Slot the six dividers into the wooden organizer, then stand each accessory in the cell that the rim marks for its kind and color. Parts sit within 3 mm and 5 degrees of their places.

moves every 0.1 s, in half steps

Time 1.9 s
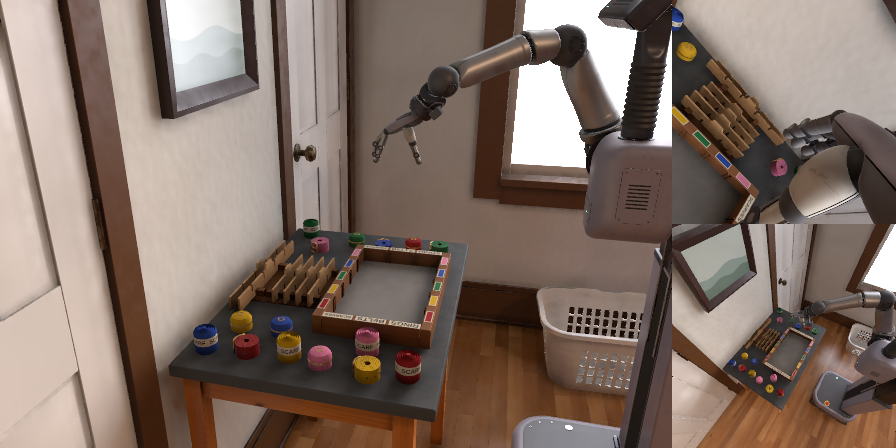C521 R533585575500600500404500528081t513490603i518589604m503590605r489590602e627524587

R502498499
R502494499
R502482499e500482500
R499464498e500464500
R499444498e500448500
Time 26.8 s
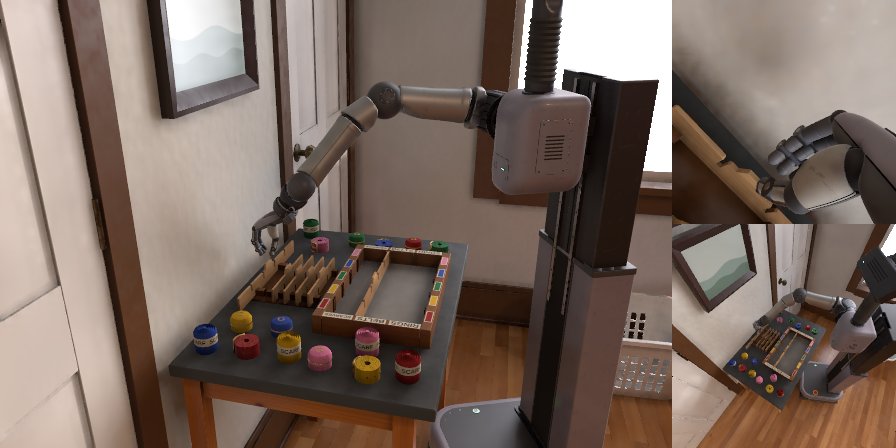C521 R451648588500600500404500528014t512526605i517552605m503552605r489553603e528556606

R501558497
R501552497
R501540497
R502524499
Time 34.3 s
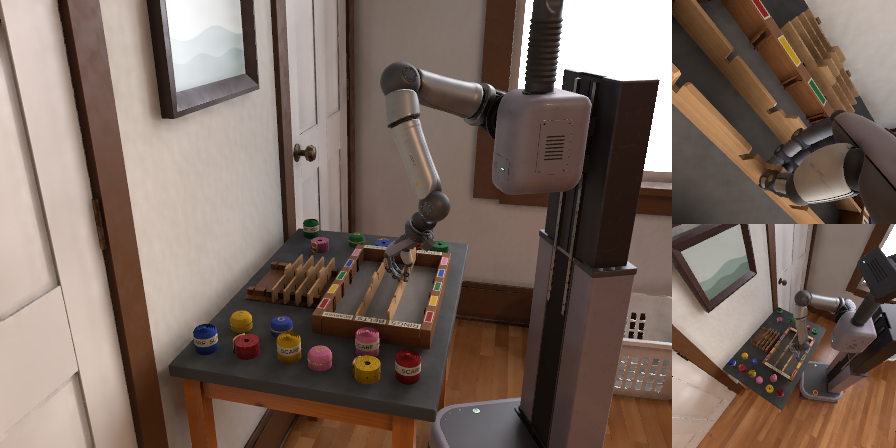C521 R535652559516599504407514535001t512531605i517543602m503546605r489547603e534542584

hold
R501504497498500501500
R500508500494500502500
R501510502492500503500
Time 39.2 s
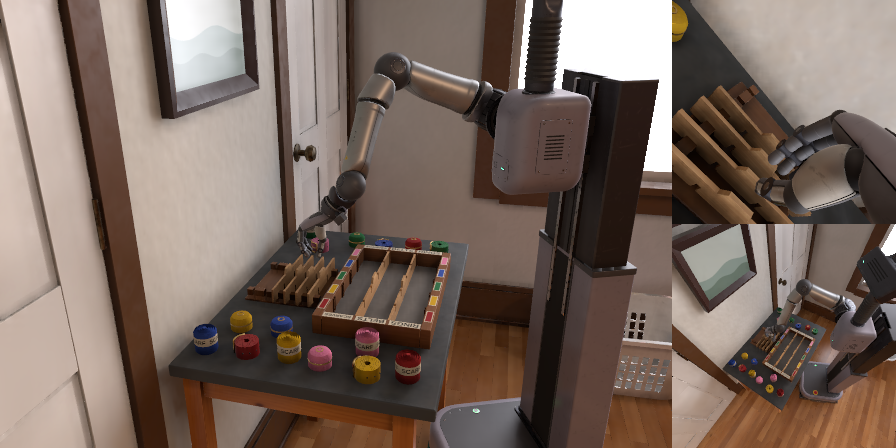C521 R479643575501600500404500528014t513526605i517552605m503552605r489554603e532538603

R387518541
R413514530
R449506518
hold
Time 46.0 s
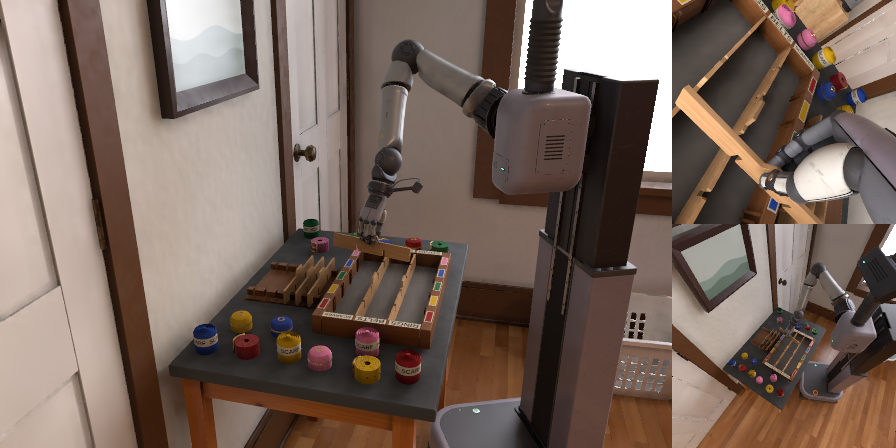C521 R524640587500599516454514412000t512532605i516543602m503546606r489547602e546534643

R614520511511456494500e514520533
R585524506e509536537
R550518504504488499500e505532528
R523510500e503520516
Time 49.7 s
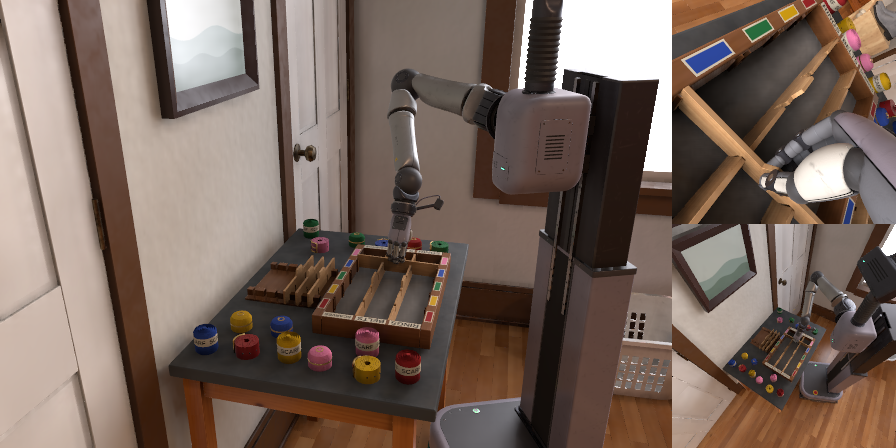C521 R538654589500598520467519407001t512532605i516543602m503546606r489547602e547553653

R501506497498500494500
R501508497499500492500
R499508498499500492500
R500508500
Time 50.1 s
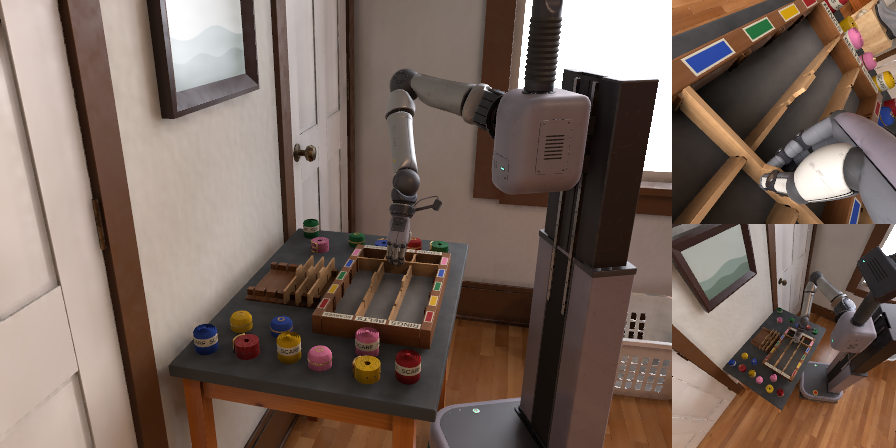C521 R538655588503598520468520407001t512532605i516543602m503546606r489547602e546553652

R500508500499500498500
R502510499501500502500
R502510499
R502508499
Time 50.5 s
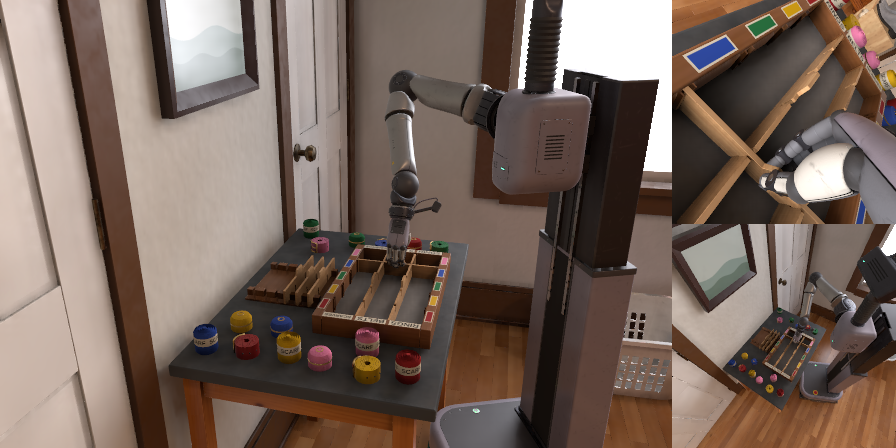C521 R538657589504598520468520407000t512532605i516543602m503546606r489547602e545554652

R502504499501500502500
hold
R502504499
hold
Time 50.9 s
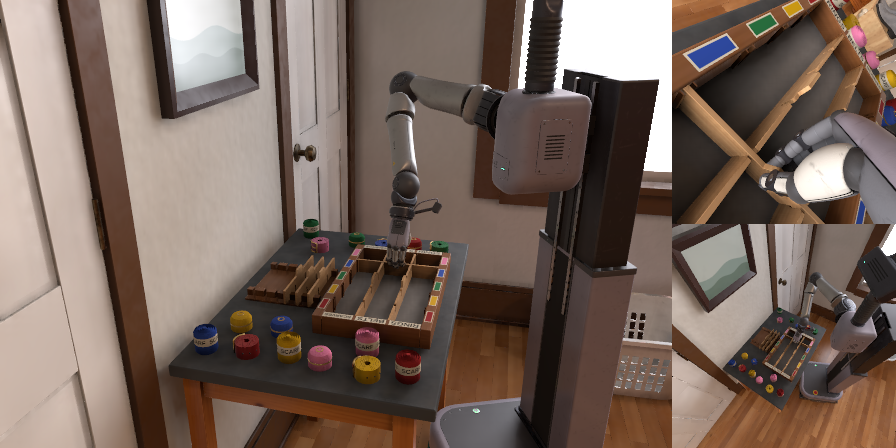C521 R538657588503598520468520407000t512532605i516543602m503546606r489547602e546555652

hold
R500502500t502509498i501496499m500499500
R500500500t500501500i500500501m500501500
Rt500499500i500502500m500502500r500502500
R502496499t500498500i500502500m500503500r500503500
R502482499t500496500i499503500m500504500r500505500
R501466497t500493499i500507501m500506500r500504500
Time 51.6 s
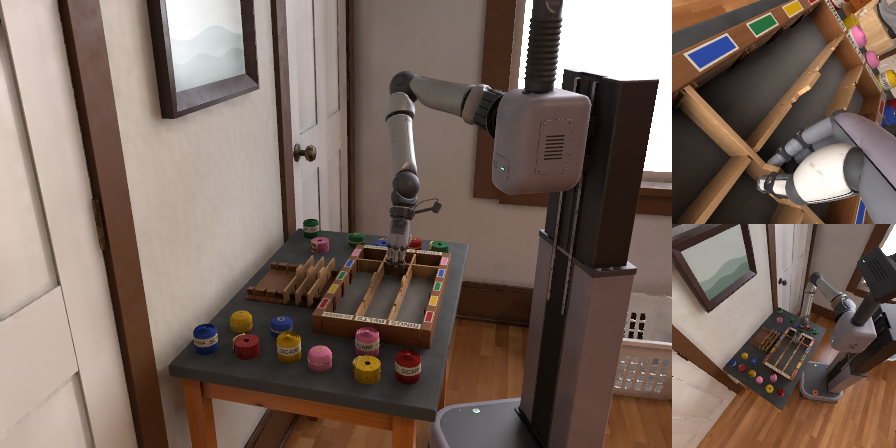C521 R538657589503598520468520407006t512529606i516546603m503549606r489549602e546554652

R501442497t500496499i500509502m500504500r500503500
R495426498i501507502
R463432492498508501500t501501500i501503502
R426450488496516501500i501499501r500501500
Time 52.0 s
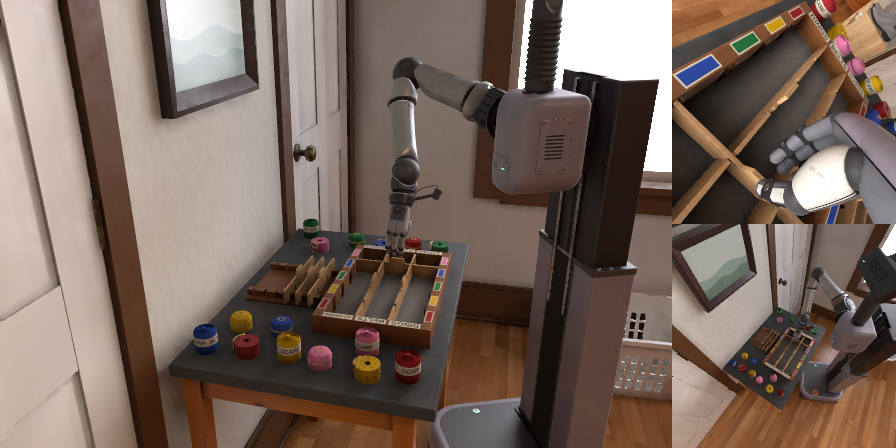C521 R537646588503598520467519408016t512525605i516555605m503553606r489552602e548544651

R390474483493534505500t500501500
R373488481487550506500i501498500
R366498481486562509500m500500499
R367500483484570510500
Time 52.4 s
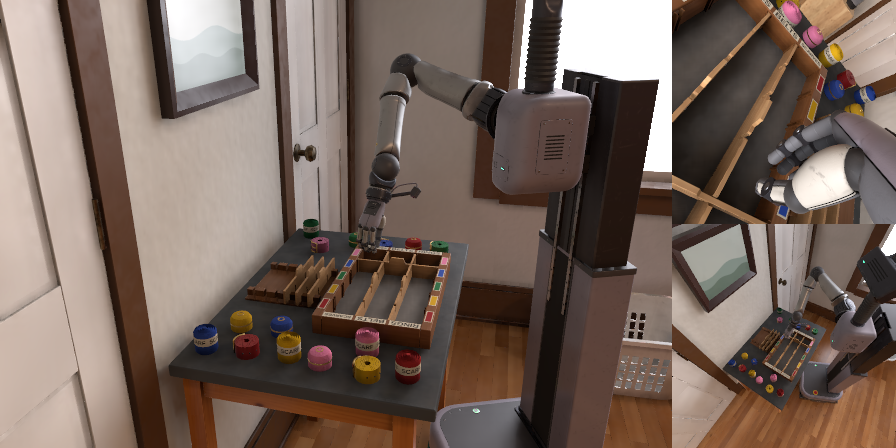C521 R518644585504599514446514417014t512526605i518553605m503553606r489553602e546544649

R369502482486574509500
R371502482486578509500
R377504481489582510500
R388504482491584510500
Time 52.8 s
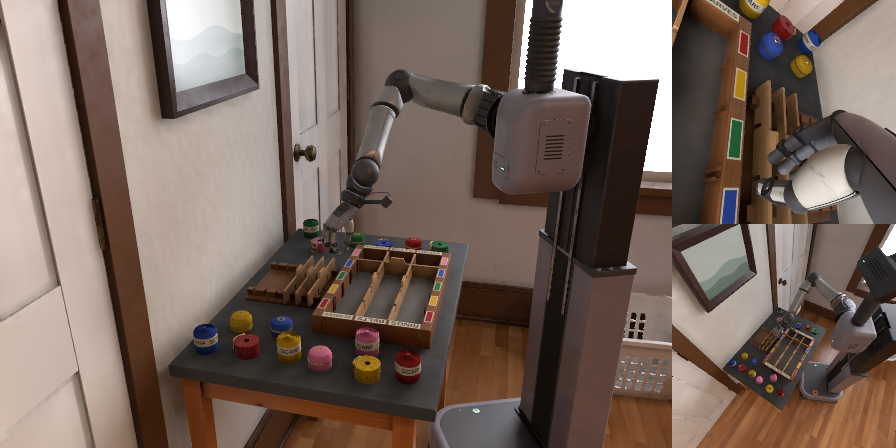C521 R497644582504600505416506446014t512526605i518552605m503553605r489553602e541554647

R400502482494586508500
R409502483496586506500
R418502482498586505500
R426504483498582505500
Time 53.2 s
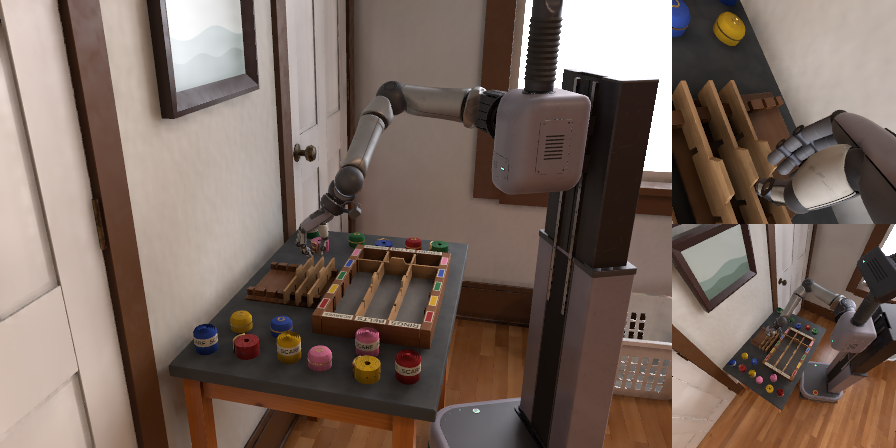C521 R481645580502600500400502491014t512526605i518552605m503553605r489553602e535560637

R442502486499572503500
R458502489499556503500
R477500493501536502500
R490498495
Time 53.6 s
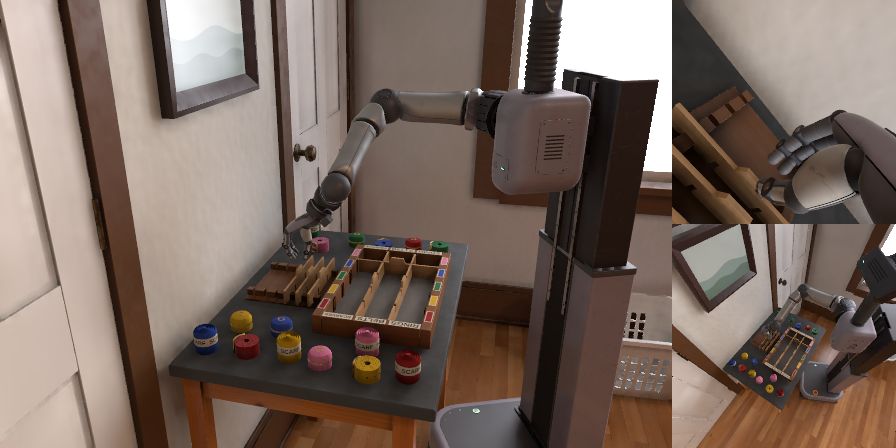C521 R472645578501600499403501526014t512526605i518552605m503553605r489553602e531563627

hold
hold
hold
R500514500
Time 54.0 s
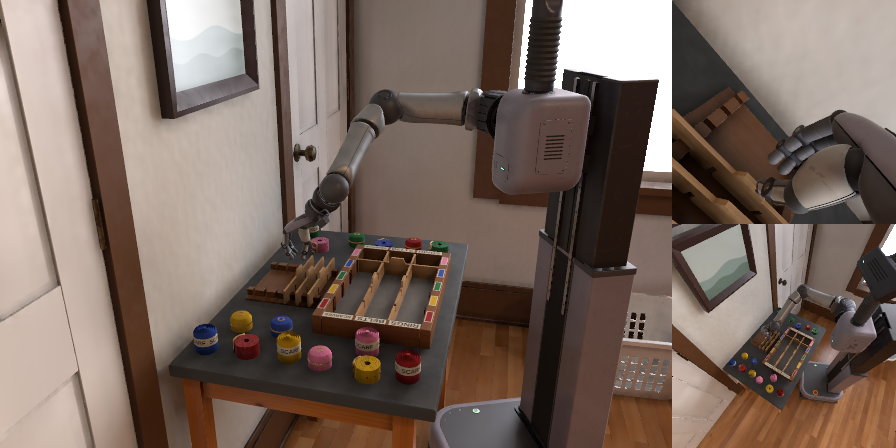C521 R472645578500600500404500529014t512526605i518552605m503553605r489553602e530563626

R500530500
R502548499501502502500
R502554499
R502550499
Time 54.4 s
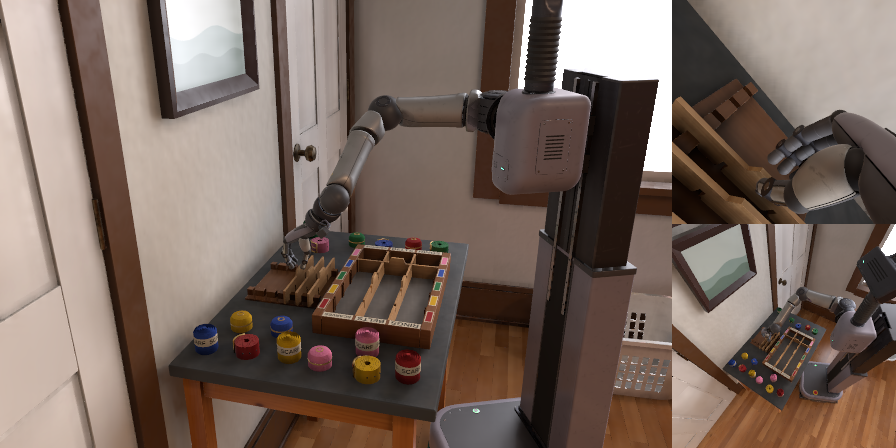C521 R472653578500600500404500529014t512526605i518552605m503553605r489553602e530566624

R502540499500500500500
R502524499
hold
hold
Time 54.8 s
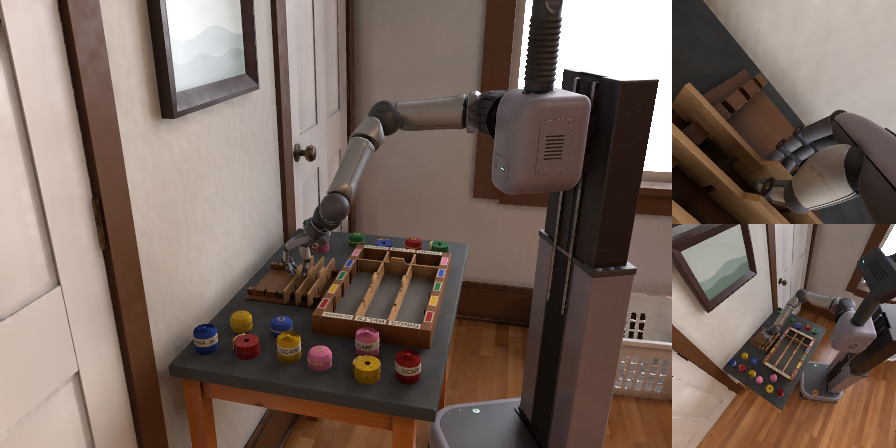C521 R472657578500600500404500529014t512526605i518552605m503553605r489553602e529569623

hold
hold
Rt502512498i499486495m500493501r500493500
hold
Ri500487494m500494500
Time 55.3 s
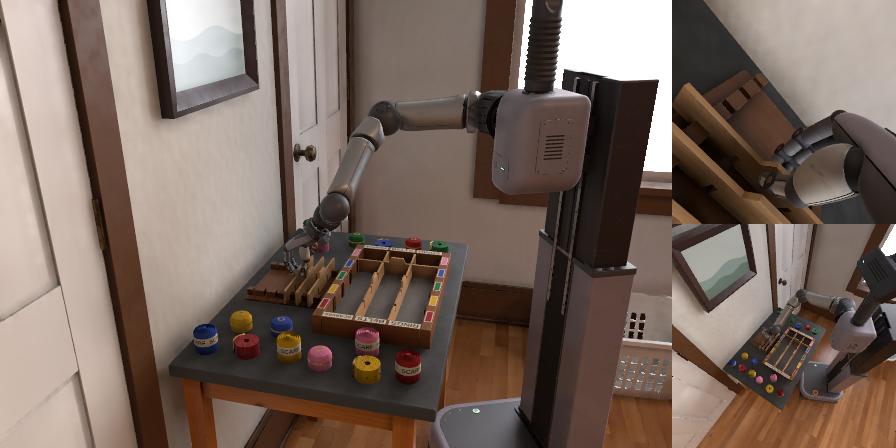C521 R472657578500600500404500529002t513531605i517545603m503547606r489547602e529569623

Rt501511497i500487493
Rt502517494
Rt502518494i499487493
hold
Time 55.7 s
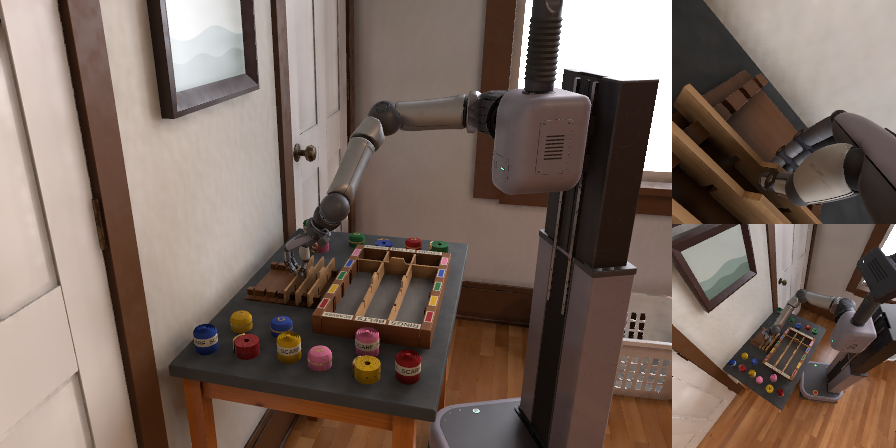C521 R472657578500600500404500529001t513532605i517544602m503546605r489546602e529569623

hold
hold
hold
R501484497
R501468497
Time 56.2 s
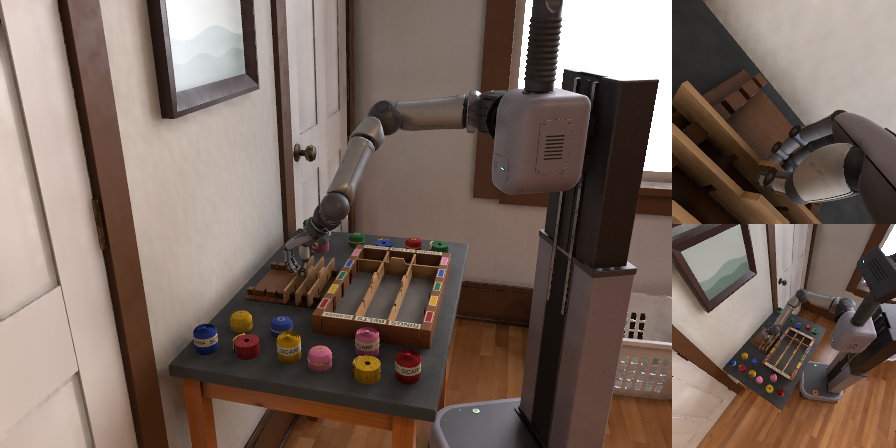C521 R472656578500600500404500529001t515531605i520543602m503546605r489546602e529569623

R501440497
R502422499
R502416499e506458523
R502424499
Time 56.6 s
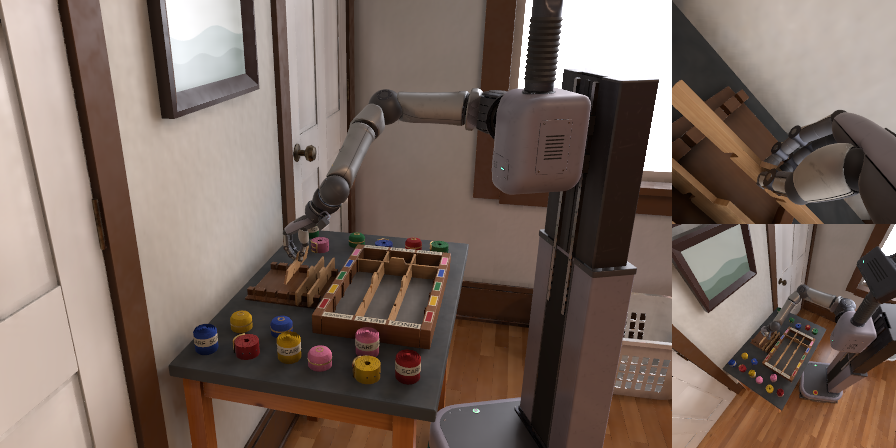C521 R472645578500600500404500529001t514531605i520543602m503547605r489547602e530563626

R502448499i497489494m500498500
Ri497488493m501498499r501498501
Rm501497499
Rm501497498r501497500
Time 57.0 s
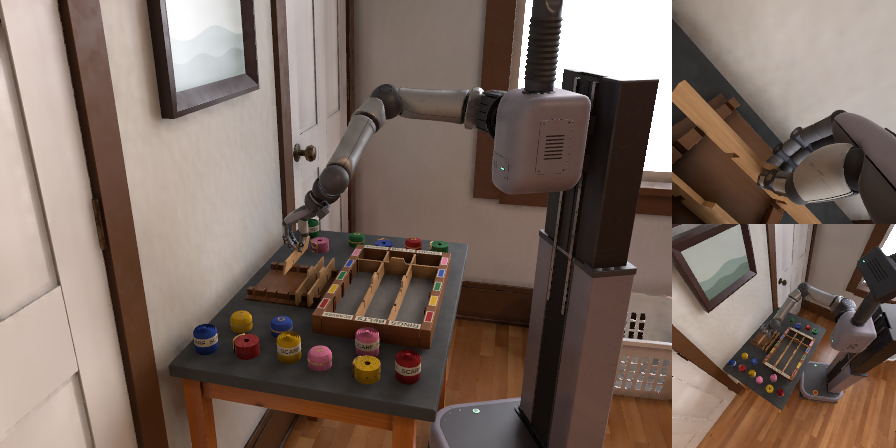C521 R472640578500600500404500529000t514531605i518543602m504546605r490546603e531560628

Rm500497498r500497499
Rr500497498
R507494495500494500500
R516484492500484500500
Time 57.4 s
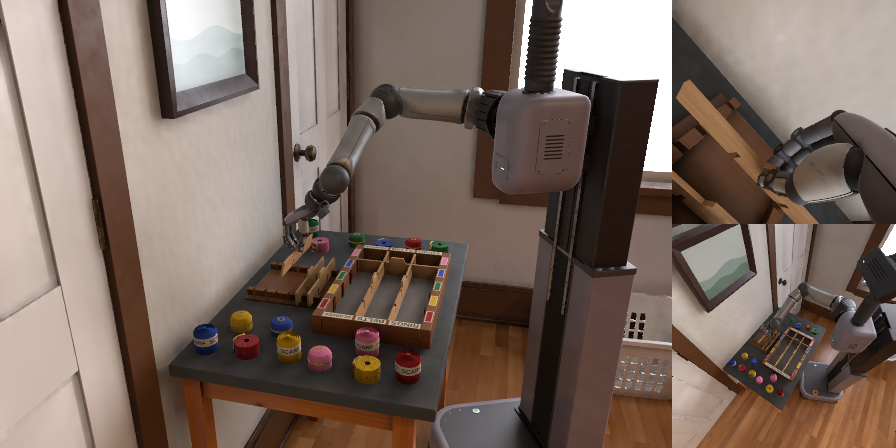C521 R472640578500600500404500528000t514531605i518543602m504545604r490544602e531560628

R532480489500464500500
R552484484500444500500
R567490479502426499500
R579496477502416499500
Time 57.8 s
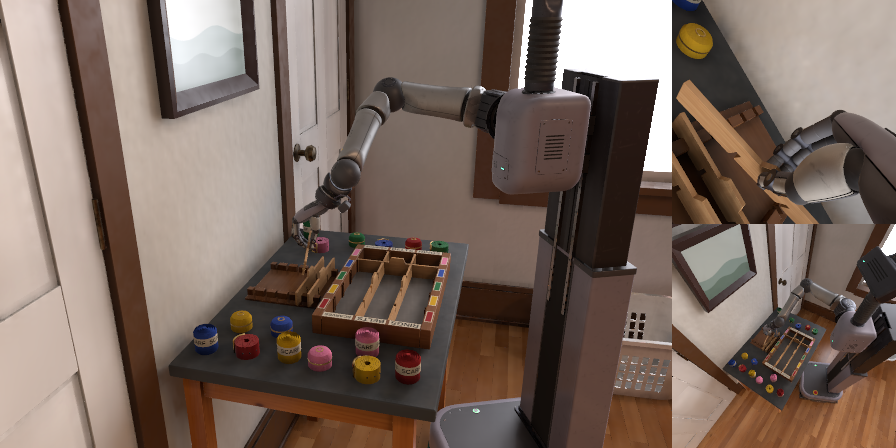C521 R480638575500600500400500496000t514531605i518543602m504545604r490544602e533556634

R587498476504412499500
R596498477508412499500e527486546
R608498481512414498500e526478538
R620498486518414496500e523474528
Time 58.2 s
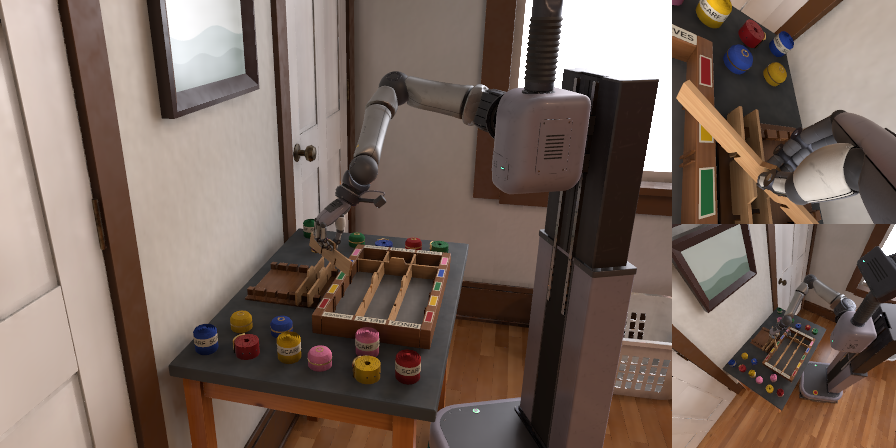C521 R496637572500600505414502449000t514531605i518543602m504545604r490544602e538553641

R630498489522416497500e518462515
R636498491525416498500e514456504
R637506492525420498500
R636518495522428497500
